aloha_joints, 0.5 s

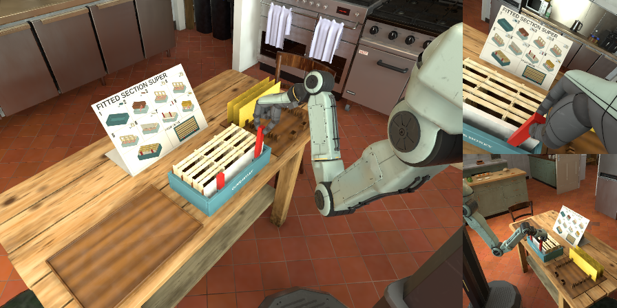R joints 9 17 120 33 -105 -16, 580 58 204, -4 21 -98, 88 47 7, 2, tips 20 41 148, 21 71 150, 8 54 76, -13 51 68. Torso joints 617. Base. Camera -170 447 871, 68 -25 -69, -32 -95 2
[0.160, 0.293, 2.095, 0.578, -1.825, -0.276, 0.02, 0.020, 0.041, 0.148, 0.021, 0.071, 0.150, 0.008, 0.054, 0.076, -0.013, 0.051, 0.068, 0.617, 0.000, 0.000, 0.000]

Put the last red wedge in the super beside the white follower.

[0.164, 0.286, 2.086, 0.574, -1.808, -0.293, 0.00, 0.021, 0.051, 0.145, 0.023, 0.061, 0.147, 0.008, 0.054, 0.076, -0.013, 0.050, 0.068, 0.617, 0.000, 0.000, 0.000]
